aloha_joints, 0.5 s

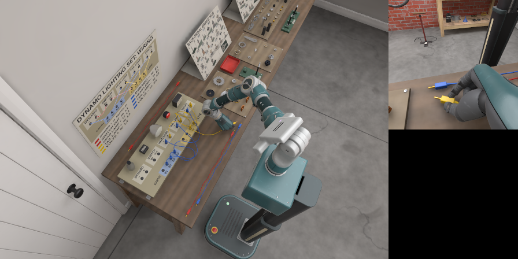R joints 67 48 -121 69 -77 88 61, 324 -401 -11, -28 -51 -81, -87 49 -1, 0, tips 15 35 125, 16 56 126, 7 44 64, -10 41 57, -21 40 52. Torso joints 875. Base. Camera 161 444 1482, 21 -41 -89, -87 -49 2
[1.176, 0.845, -2.106, 1.212, -1.339, 1.544, 1.065, 0.00, 0.015, 0.035, 0.125, 0.016, 0.056, 0.126, 0.007, 0.044, 0.064, -0.010, 0.041, 0.057, -0.021, 0.040, 0.052, 0.875, 0.000, 0.000, 0.000]

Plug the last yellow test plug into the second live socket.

[1.339, 1.116, -1.952, 1.558, -1.283, 1.366, 1.188, 0.00, 0.017, 0.044, 0.123, 0.018, 0.047, 0.123, 0.006, 0.045, 0.063, -0.010, 0.043, 0.056, -0.021, 0.041, 0.051, 0.876, 0.000, 0.000, 0.000]
